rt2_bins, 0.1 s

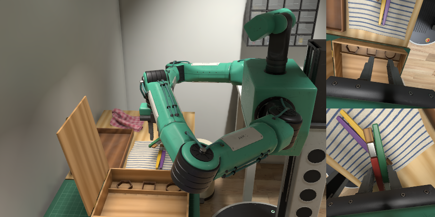R 477 -10 852, -1 0 -100, 85 -53 -1, 30. L 475 210 981, 0 0 -100, -100 -1 0, 30. Base. Camera 340 1185 1575, 10 -89 -44, -99 -10 -2

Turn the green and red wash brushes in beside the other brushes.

0 129 141 124 127 127 153 199 128 128 128 128 128 128 186 128 128 128
